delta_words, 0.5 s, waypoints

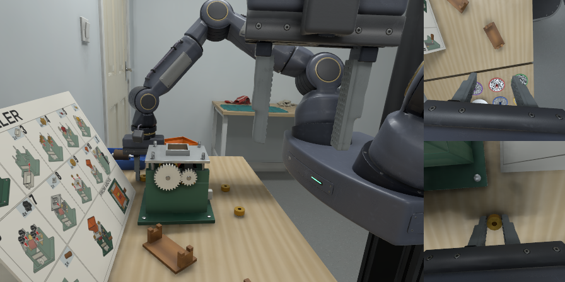R -179 326 745, 0 100 0, -99 0 -16, 25. L 82 53 237, 0 100 0, 99 0 -12, 60. Base. Camera 345, 2 27 96, 100 -6 0

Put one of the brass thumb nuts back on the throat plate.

R right 22 up 148 near 65 ccw 35 close 13 L right 0
